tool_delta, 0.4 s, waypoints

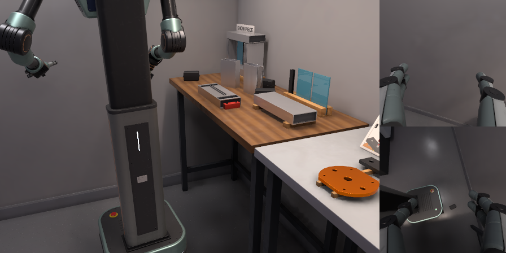R -316 461 1705, -54 84 -10, -20 -1 98, 100, tips 0 -59 145, 12 58 147, -12 58 147. L -780 311 1674, -36 18 92, 87 -29 39, 126, tips 0 75 145, 12 -74 147, -12 -74 147. Base. Camera 1386, -1 37 93, 100 4 0

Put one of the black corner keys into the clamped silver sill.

R498504500500500500501t500500500i500500500m500500500 L499503504500500500500 B501499499
